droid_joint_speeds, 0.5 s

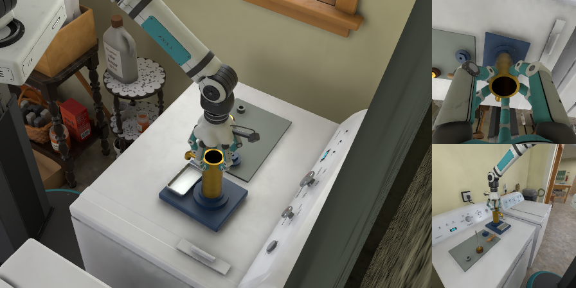R joints 15 51 77 0 52 141, 682 -164 187, 0 0 -100, -91 -41 0, 49, tips 0 -32 146, 30 -13 145, 21 25 146, -16 28 146, -31 -7 146. Torso joints 918. Base. Camera 791 -1041 1190, -8 68 -73, 98 17 5

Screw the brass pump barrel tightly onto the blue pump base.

[-0.01, -0.01, 0.01, -0.01, -0.01, -0.04, 0.67, 0.000, -0.052, 0.023, 0.065, -0.037, 0.041, 0.057, 0.053, 0.043, -0.036, 0.069, 0.042, -0.073, -0.011, 0.041, 0.000, 0.000, 0.000, 0.000]
